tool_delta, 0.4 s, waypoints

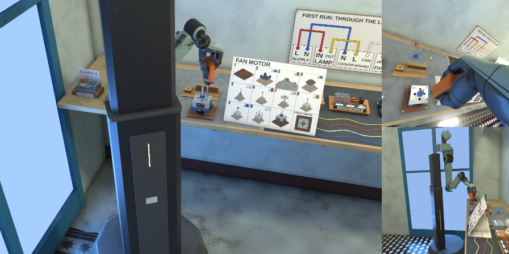R 88 928 1748, -2 100 3, 69 0 73, 35, tips 11 27 148, 31 79 150, 9 83 150, -14 52 67. Base. Camera 1183, 1 58 81, 100 -1 0

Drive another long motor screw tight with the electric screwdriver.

R500500508500500500485t503531491i498486496m498484494r500500500 B500500500
